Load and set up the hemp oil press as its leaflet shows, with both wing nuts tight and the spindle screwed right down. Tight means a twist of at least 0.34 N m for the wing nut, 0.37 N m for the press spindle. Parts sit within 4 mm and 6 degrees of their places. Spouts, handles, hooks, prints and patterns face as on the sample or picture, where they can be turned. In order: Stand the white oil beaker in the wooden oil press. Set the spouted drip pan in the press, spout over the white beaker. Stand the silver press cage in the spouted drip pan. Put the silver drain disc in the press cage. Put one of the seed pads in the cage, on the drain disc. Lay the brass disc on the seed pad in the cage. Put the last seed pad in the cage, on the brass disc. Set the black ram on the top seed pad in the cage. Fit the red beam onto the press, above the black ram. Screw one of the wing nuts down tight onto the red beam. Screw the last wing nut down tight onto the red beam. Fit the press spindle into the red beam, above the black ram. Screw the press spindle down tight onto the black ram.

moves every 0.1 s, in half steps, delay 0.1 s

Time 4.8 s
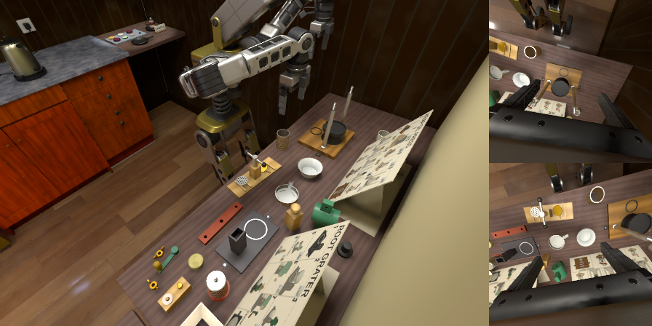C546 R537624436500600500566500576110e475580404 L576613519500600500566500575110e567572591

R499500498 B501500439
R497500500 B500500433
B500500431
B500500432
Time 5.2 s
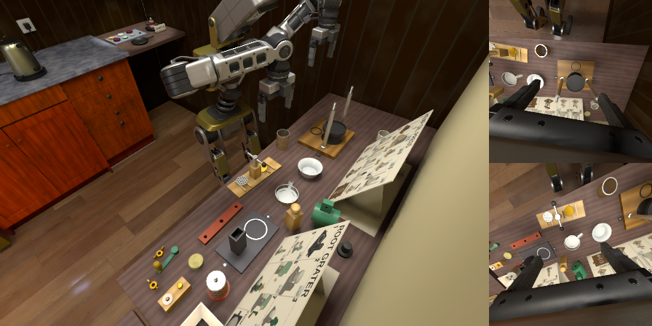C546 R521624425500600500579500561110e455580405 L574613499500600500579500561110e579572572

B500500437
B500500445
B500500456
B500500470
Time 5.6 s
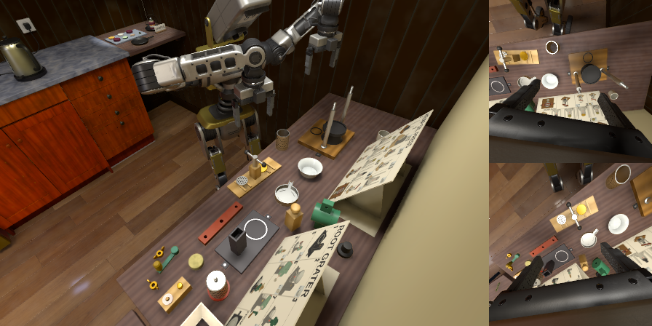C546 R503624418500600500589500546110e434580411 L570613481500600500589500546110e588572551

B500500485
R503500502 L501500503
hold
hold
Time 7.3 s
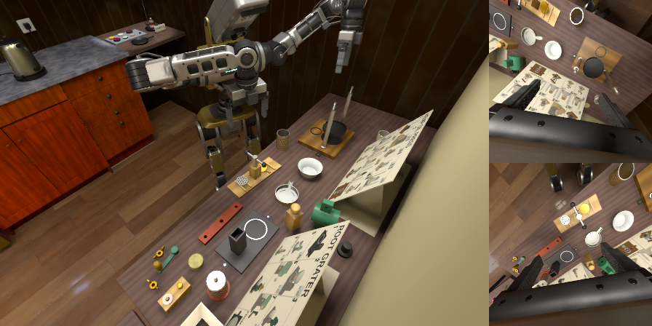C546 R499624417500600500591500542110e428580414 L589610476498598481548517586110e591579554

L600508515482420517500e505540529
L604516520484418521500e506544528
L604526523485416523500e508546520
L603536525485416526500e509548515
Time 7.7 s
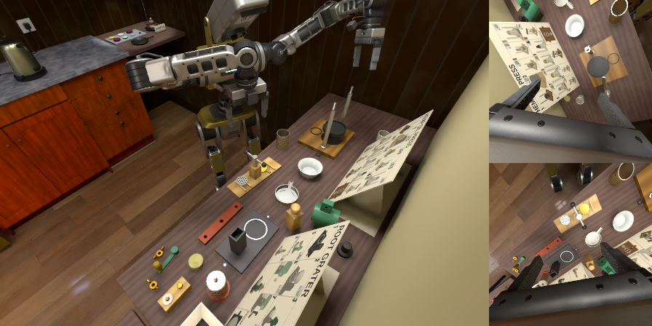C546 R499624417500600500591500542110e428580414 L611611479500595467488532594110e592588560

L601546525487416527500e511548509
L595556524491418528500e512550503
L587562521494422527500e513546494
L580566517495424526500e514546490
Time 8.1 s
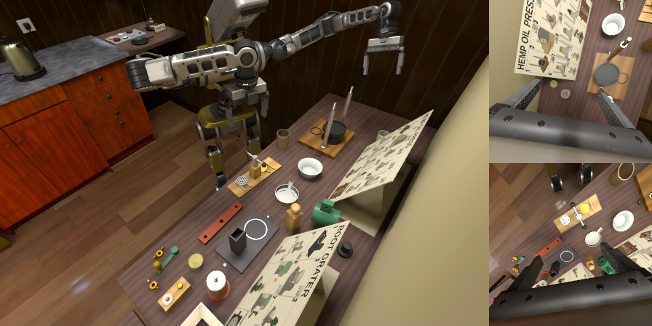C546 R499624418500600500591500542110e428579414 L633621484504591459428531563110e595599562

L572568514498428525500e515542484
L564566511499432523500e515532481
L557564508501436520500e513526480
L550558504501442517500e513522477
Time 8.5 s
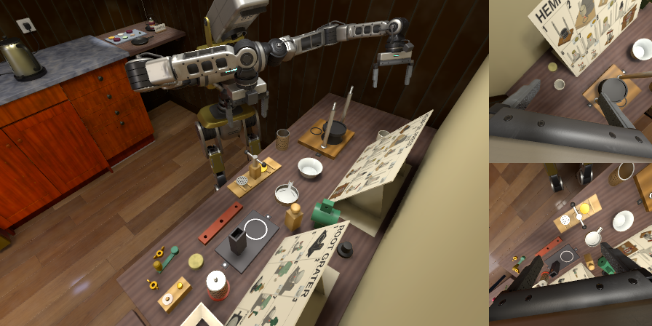C546 R499624417500600500591500542110e428580414 L651637487508592461401512507110e598608559

L544554502503446514500
L539546502505452510500
L533538500503458509500e510514473
L529532500503462507500e509510479
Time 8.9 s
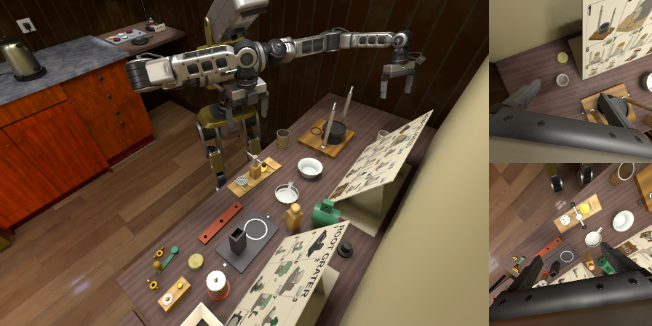C546 R499624417500600500591500542110e428580414 L660649488512594467405502469110e600613553

Re499498502 L526526500505468503500e506502480
L522518500503474502500e508500484
L519510500502478501500e506500487
L512508500502486501500e505500492
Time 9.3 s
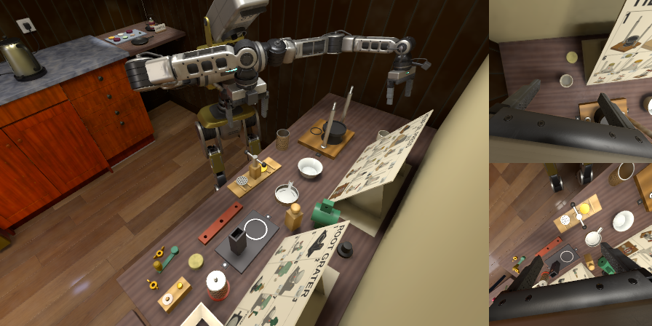C546 R499624417500600500591500542110e428579414 L665653488516595472414500450110e602614549

L506506502503492499500e503500495
hold
L500500500500500500500
hold
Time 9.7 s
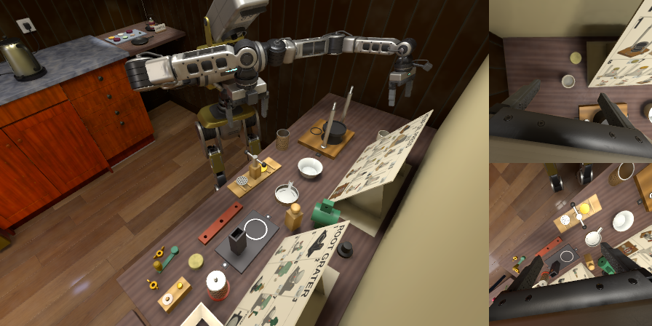C546 R499624417500600500591500542110e428579414 L667655488518595475418500443110e602614547

hold
L500530500500500500492
L500562500500500500479
L500590500
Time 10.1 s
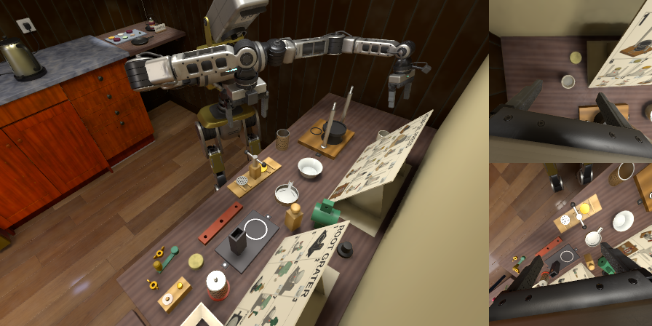C546 R499624417500600500591500542110e428579414 L667659488518595475418500443090e602614548

L500606500500500500489
L499610502
L499606502500500500497
L500588500
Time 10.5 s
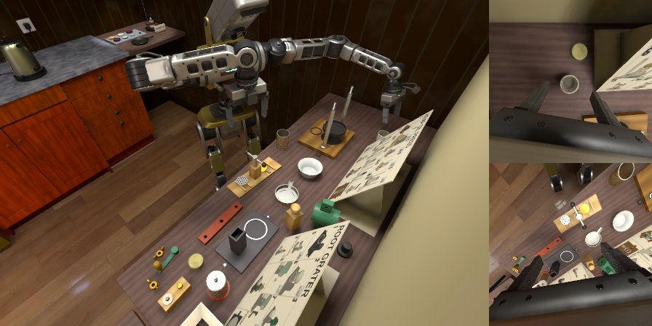C546 R499624417500600500591500542110e428579414 L667682488517595475418500443075e602617548

L500566500
L500540500
L499522502
L500510500
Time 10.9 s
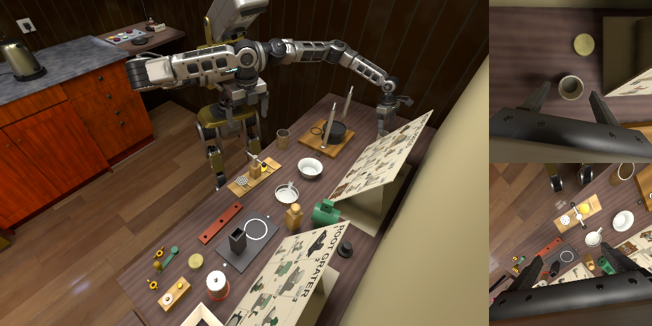C546 R499624417500600500591500542110e428579414 L667695488517595474418500443075e603622544

L500504500
hold
hold
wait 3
L499512497
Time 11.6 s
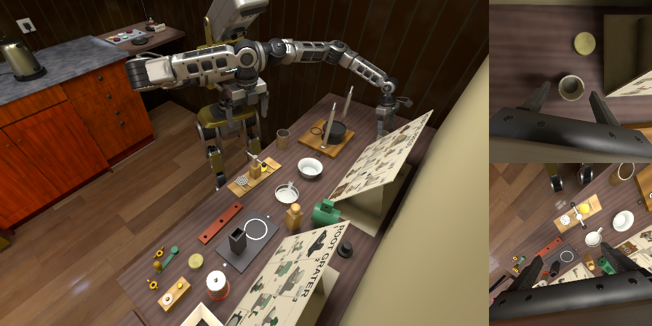C546 R499624417500600500591500542110e428579414 L667696488517595475418500443075e603622544

L501526496
L501534496
L499534497501500498500
L498524499
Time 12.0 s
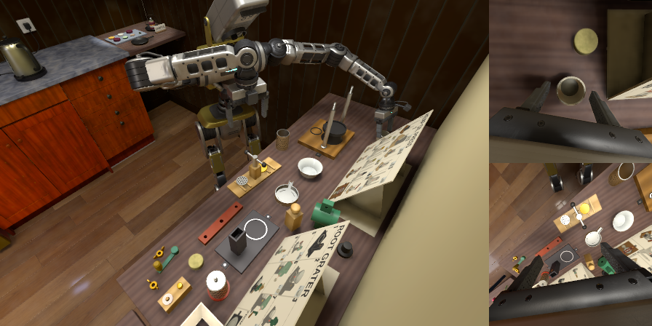C546 R499624417500600500591500542110e428579414 L667702487517595475418500443075e603624542

L500514500
L500506500
hold
hold
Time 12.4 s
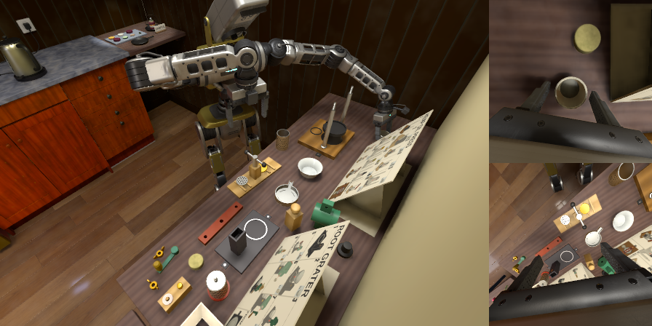C546 R499624417500600500591500542110e428579414 L666705487518595475418500443075e603626541

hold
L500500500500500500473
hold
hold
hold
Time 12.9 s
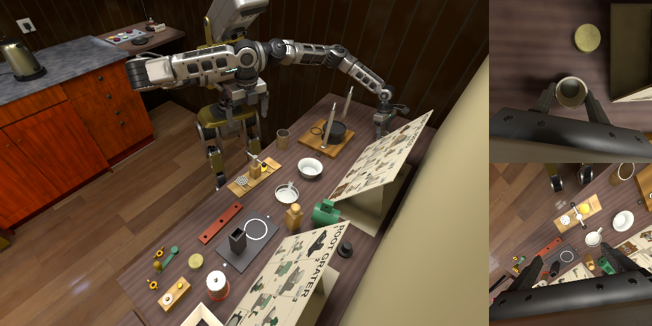C546 R499624417500600500591500542110e428579414 L666704487518595475418501443053e603626541

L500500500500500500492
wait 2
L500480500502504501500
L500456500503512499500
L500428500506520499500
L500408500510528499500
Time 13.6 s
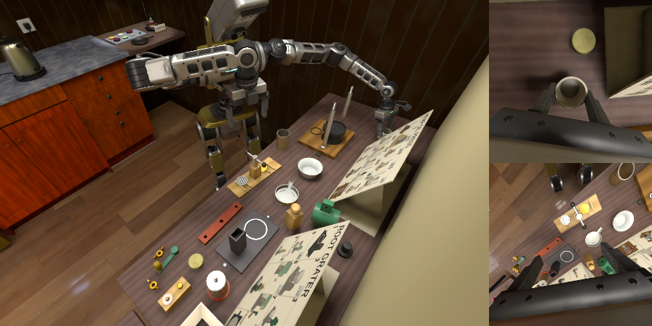C546 R500624417500600500591500542110e428579414 L667700487517595475415501447054e603624542

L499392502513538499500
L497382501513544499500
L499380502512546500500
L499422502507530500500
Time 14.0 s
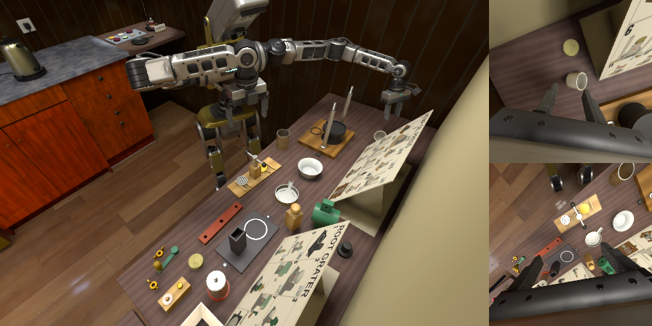C546 R499624417500600500591500542110e428579414 L666673487512597480403507476045e603619543

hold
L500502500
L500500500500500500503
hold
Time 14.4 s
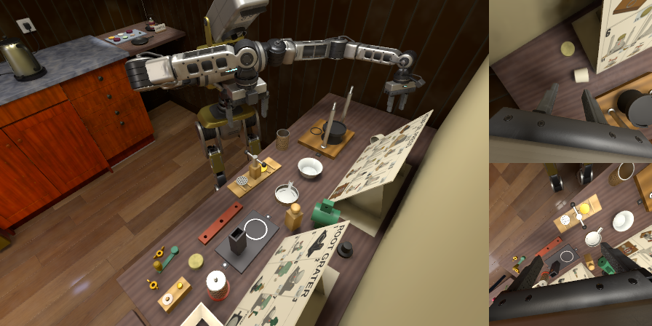C546 R499624417500600500591500542110e428579414 L666666487510598481401507485045e604617542

L500502500500504500503
L497512498501516496500
L493522493502532489505
L489532491504548486500
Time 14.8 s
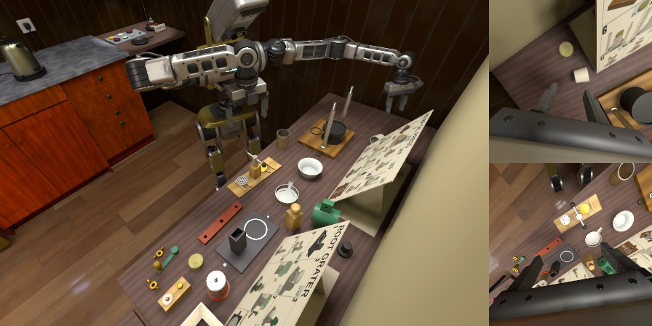C546 R499624417500600500591500542110e428579414 L666668487511598481401510495055e603617542

L486538488504558483504
L484542487505564482500
L484542487506566480505
L485544486507566478500
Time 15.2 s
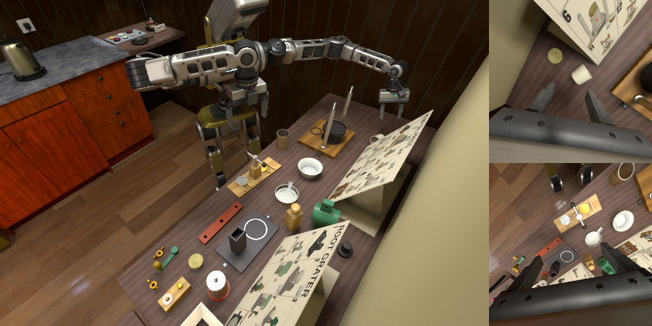C546 R499624417500600500591500542110e428579414 L663675485514597479408521533059e603618546

L484544487509564479503
L487544491507556483500
L490546493506542487500
L493544496504526491500
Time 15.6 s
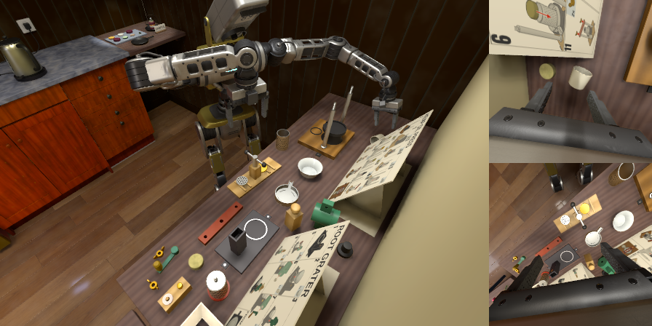C546 R499624417500600500591500542110e428579414 L659686482519595476441530575067e602618548

L498538496503514495500
L498528499501506498500
L500518500
L500510500
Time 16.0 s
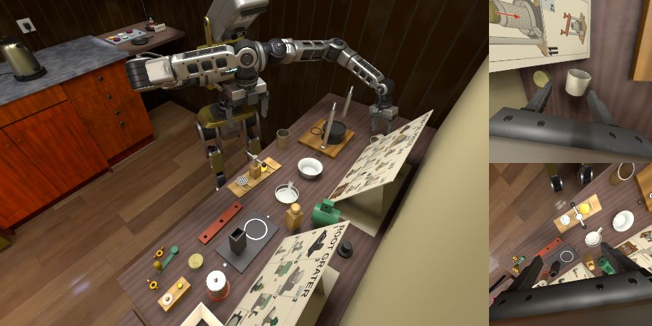C546 R499624417500600500591500542110e428579414 L659693481520595476450531581067e602620546

hold
hold
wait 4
L500504500507500504500
L498508499512502508500
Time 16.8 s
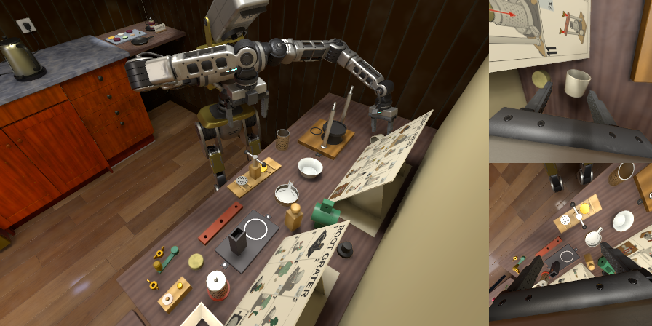C546 R499624417500600500591500542110e428579414 L659695481520595476449531581067e602621546

L497514498514502507500
L496518499514500507500
L497524501508500505500
L500532500505500503500
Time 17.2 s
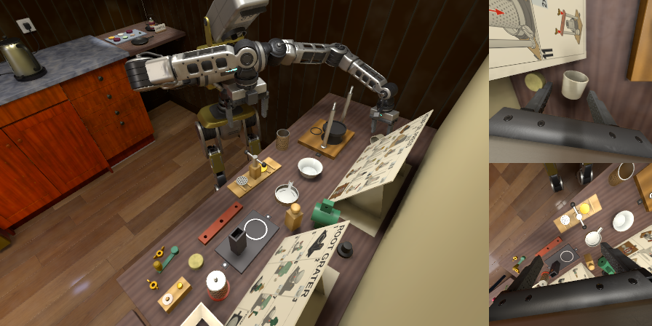C546 R499624417500600500591500542110e428579414 L658698481514598485449520583067e603624540

L500534500
L498530499
L500522500
L500512500
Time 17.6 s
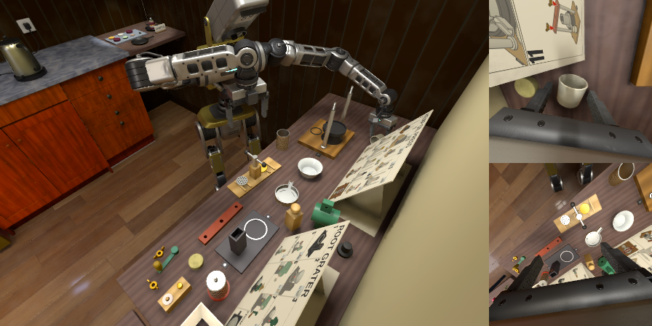C546 R499624417500600500591500542110e428579414 L658704481512598488448517584067e603627537

L500504500
L500502500
L500500500500500500481
hold
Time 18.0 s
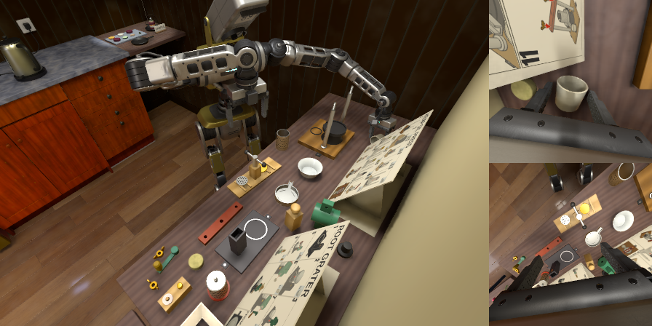C546 R499624417500600500591500542110e428579414 L658706481512598488448517584067e603628536

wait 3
L500500500500500500494
hold
hold
R473504490500516500500 L500480500
R445508478500536500500 L498456499
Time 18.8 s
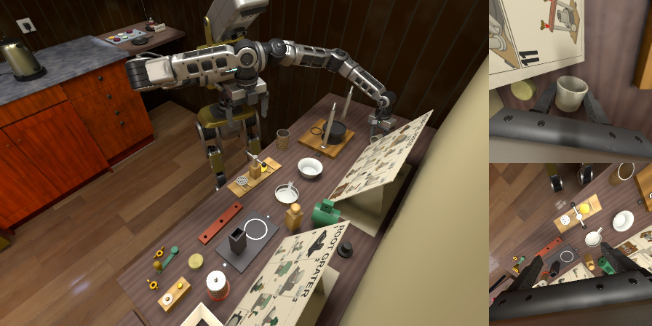C546 R499624417500600500591500542110e428579414 L658706481512598488448517584052e603628536

R418512468500552500500 L492432497499500502500
R401514461500562500500 L484420492496500502500
R393516456500568500500e398518521 L467420481495498504500
R388516455500572500500e400522528 L444428468494498506500
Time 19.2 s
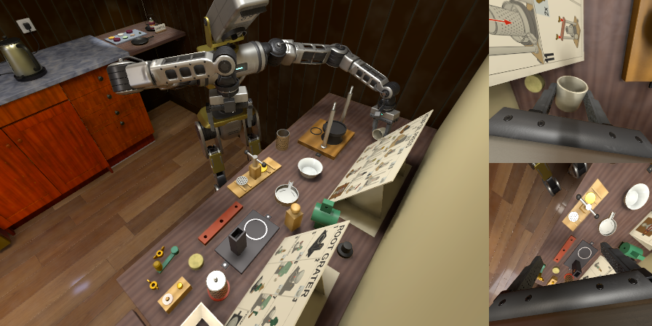C546 R483626411500600500600500506110e411582415 L656693480512598486448518584052e603623541

R386516454500572500500e404530533 L423444457493498507500
R386518454502572501500e415536535 L407456449492498509500
R386518454501572503500e423538538 L400460444491498511500
R386516454499572502500e430538541 L399462443491498511500
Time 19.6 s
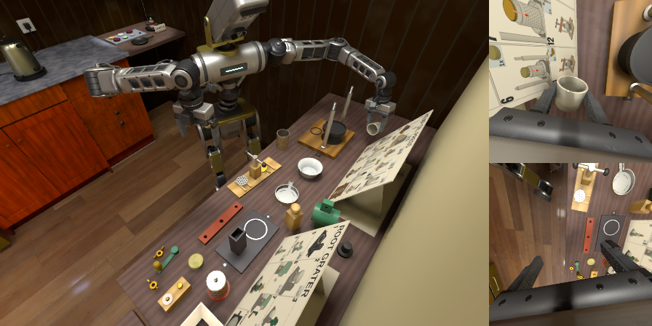C546 R458630401501600500588500452110e390589422 L640680471507598481446520582052e603619545

R388516455500572500500 L399462443492498509500
R388516455500572500500 L399462443492498509500
R386516454499574502500 L399462443492498509500
R386518454501574503500 L397462442492498509500e506504468
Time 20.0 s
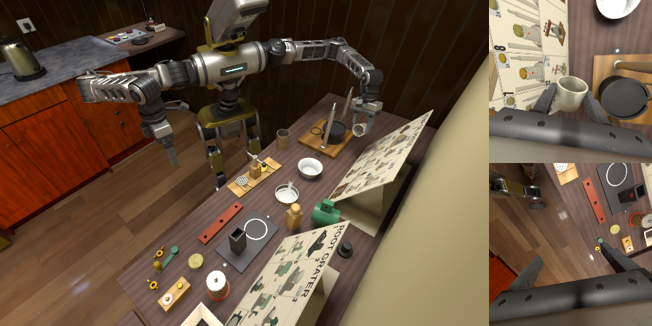C546 R436633392501600500555500417110e376598431 L620672460502597476443521580052e603619543

R386518454501572503500 L397462442492498509500e507502457
R389516454499570502500 L399462443492500509500
R402514460499562502500 L397462445492500509500
R418512465499552502500 L399462443492498509500
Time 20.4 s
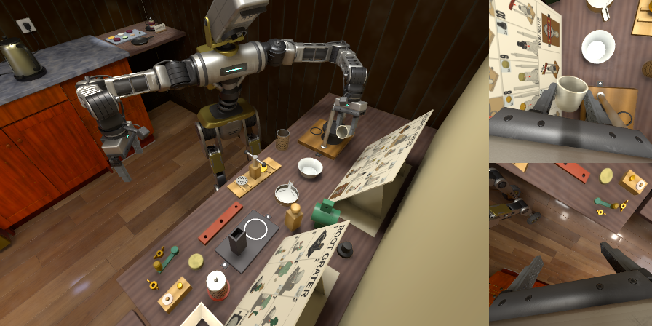C546 R407638381500600500495501400110e369605438 L595662446495595469441522578052e605620534

R443508474499536502500 L399462443492498509500
R467504485499522502500 L399462443492498509500
R486500493499510502500 L399460443491498511500
L399460443491498511500
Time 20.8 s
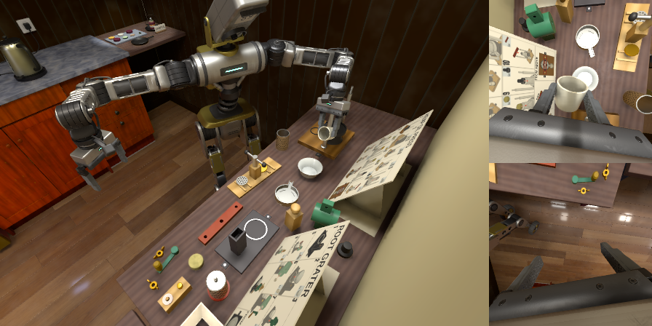C546 R394640375500600500465500406110e368607439 L572654434490592463438523575052e604622518

L399460443492498509500
L397462445492498509500e472488412
L397462445492498509500
L397460445492498509500
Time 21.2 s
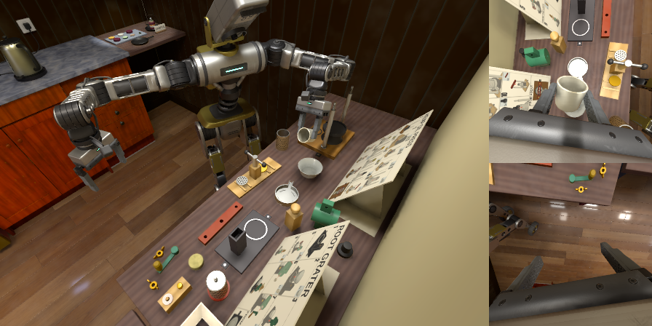C546 R393640375499600500464500407110e368607439 L552646423484589458436523573052e599622499

L400460444492498509500
L402462445492498509500
L410466451492498509500
L426470459493500507500
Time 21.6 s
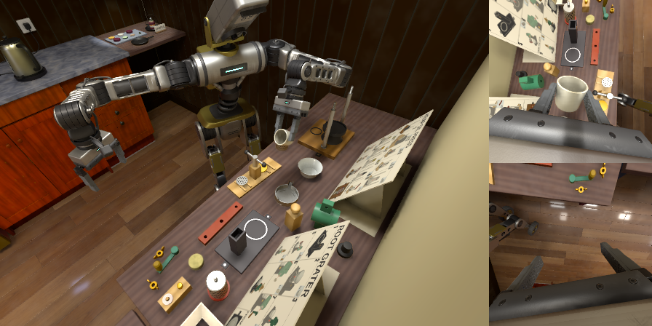C546 R393640375499600500464500407110e368607439 L526636409479585452433523570052e588618480

L449478472495500504500
L469488485
L487494494499500502500
L497498498499500502500
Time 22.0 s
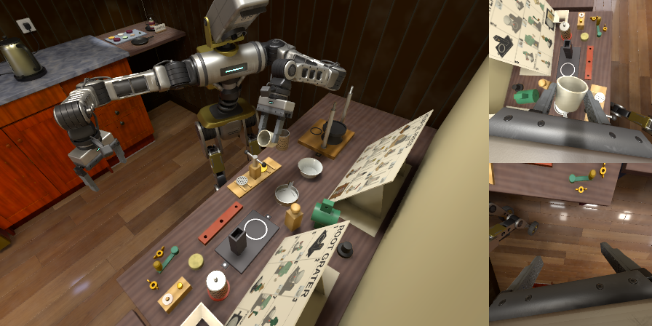C546 R393640375499600500464500407110e368607439 L514632403476583449432523569052e580615471

hold
hold
B500500499
B500500490
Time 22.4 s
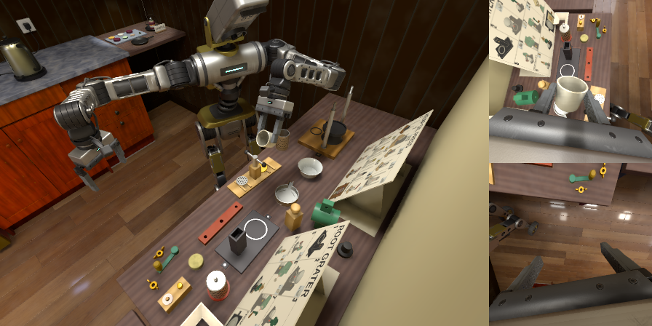C546 R393640375499600500464500407110e368607439 L514631402476582449431523569052e579615471

B500500474
R497502501 B500500457
R495502501 L496500500 B500500445
B500500439
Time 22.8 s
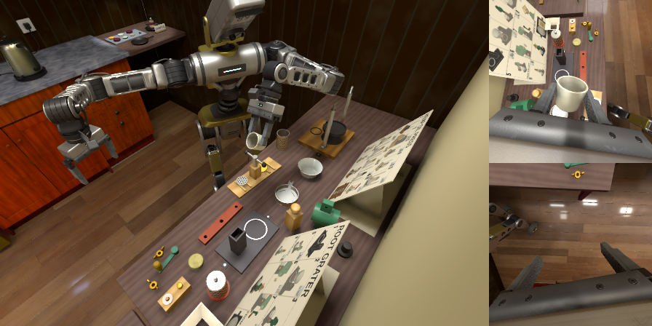C546 R380640383499600500455500410110e363607447 L503632399471582451438523575052e576615463

B500500440
B500500446
B500500459
B500500476
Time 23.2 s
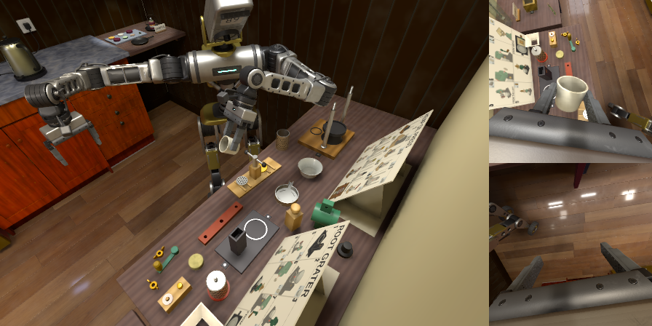C546 R360640400500600500442500419110e352607469 L483632396464582457451523584052e564615446

B498500492
R505500497500500500500 L504498499 B488500500
L504498501 B473500501
B458500500
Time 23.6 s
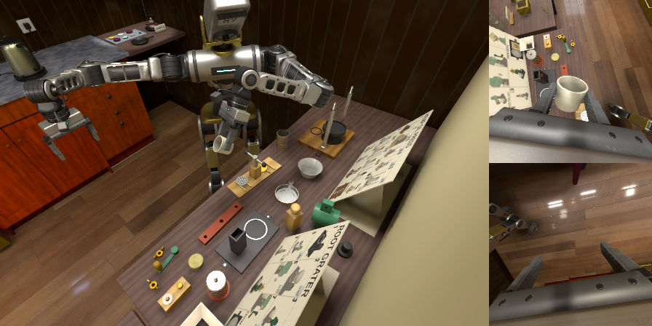C546 R355640408500600501438500421110e350607476 L478632398462583459455522586052e561615444

R498496508 L498496508 B449500500
B446500500
B449500500
B457500500
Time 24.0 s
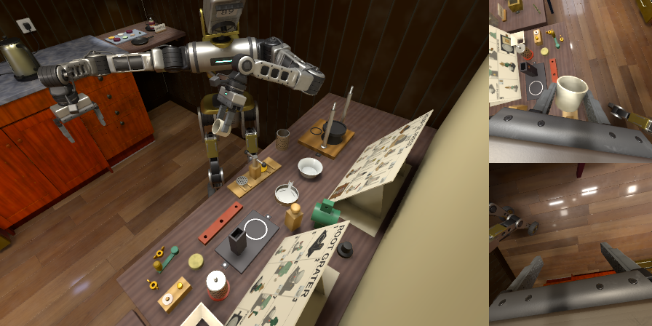C546 R352640431500600500438500421110e347607496 L475631421462582458455523586052e559615465

B470500500
B486500500
B498500502
B502500508
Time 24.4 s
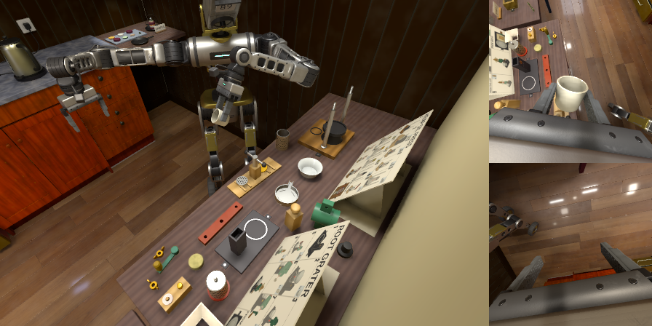C546 R351639442500600500438500421110e346607511 L474631433462582458455523586052e557615479

B502500517
B500500526
R503500499 B499500533
L502500501 B499500540
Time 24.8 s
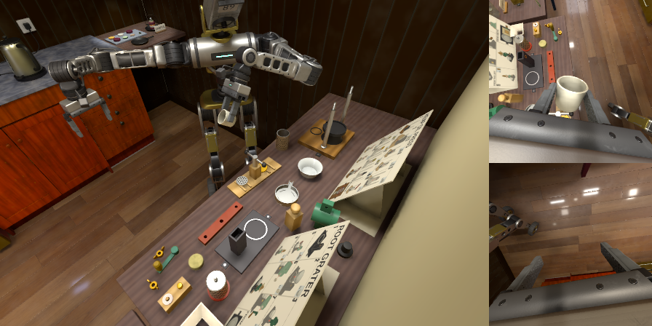C546 R358640434500600500443500418110e348607504 L481632432464582456450523583052e560615482

L502500501 B500500547
B500500554
R501500498 B500500559
B500500564
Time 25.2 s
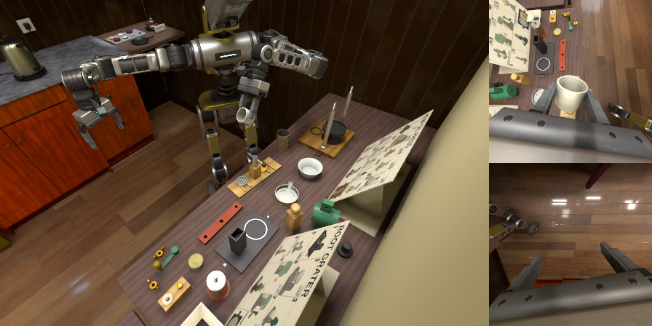C546 R374640420500600500455500411110e356607487 L497632435470582452439523576052e569615496

L502500501 B500500569
B500500573
R502498501 B500500576
B500500579
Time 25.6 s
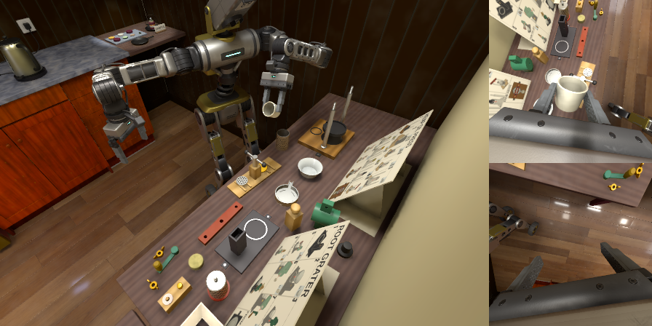C546 R408640401500600500477500403110e372606464 L524632445483582446423523559052e579615518

B500500581
B500500581
R500500500 B500500580
B500500580
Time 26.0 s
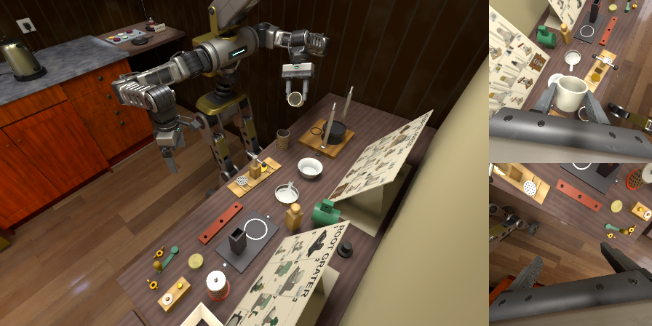C546 R448640391500600500502500400110e397606443 L549632461497582443410523538052e584616546

B500500578
B500500576
B500500572
B500500568
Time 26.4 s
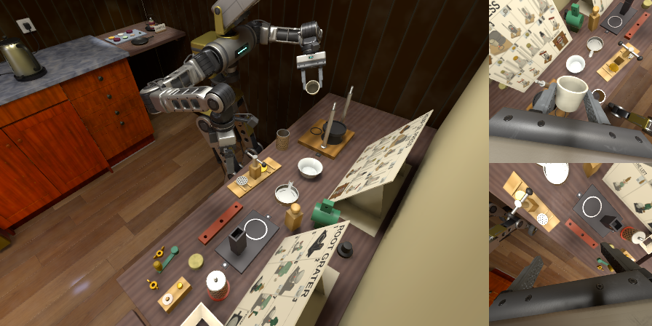C546 R487640390500600500526500403110e425606428 L568632483510582444404523516052e582616574

B500500564
B500500559
B500500552
B500500546
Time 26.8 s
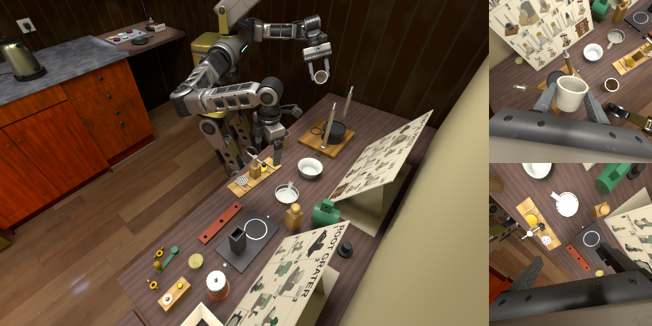C546 R518640396500600500544500410110e451606422 L579632503521582447403523497052e575616596

R498500498 L500498498 B500500539
B500500531
B500500524
R498500500 L498500498 B500500516
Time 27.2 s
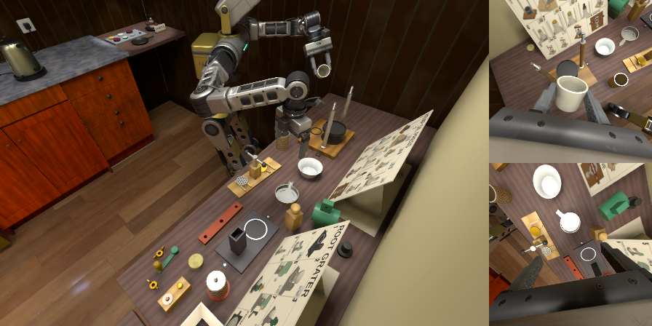C546 R535640402500600500554500416110e467606420 L584631515527582450404523486052e568615608

R496500498 B500500508
R498500498
L500500498
hold
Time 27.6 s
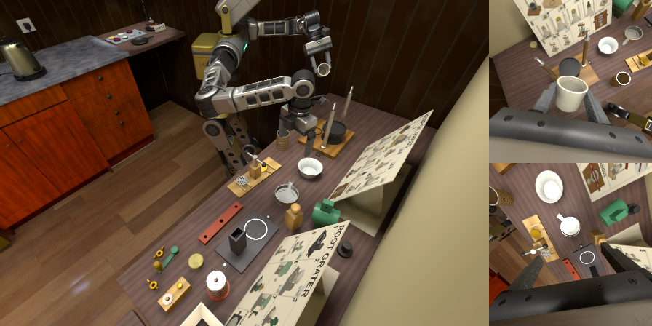C546 R537640404500600500556500417110e471607420 L585631518528582451404523484052e567615611

hold
R500504500 L500504500498500500500
R500526500 L500524494488498498500
R498554500 L504550488478496499500
